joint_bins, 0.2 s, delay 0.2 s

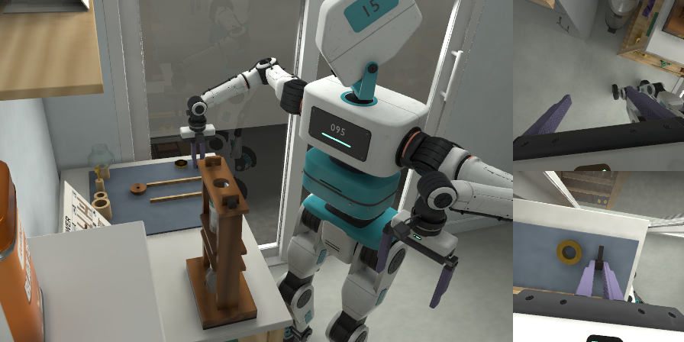R joints 99 123 -121 99 81 -68 -85, 146 -630 23, 0 0 -100, -90 44 0, 18. L joints 140 83 -124 124 -76 101 -139, 329 369 267, 0 0 -100, 0 -100 0, 128. Torso joints 386. Base. Camera 1129 647 1042, -60 -58 -54, -72 69 5

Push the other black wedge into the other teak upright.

123 131 141 134 130 119 129 0 128 128 128 128 128 128 128 255 128 128 128 128
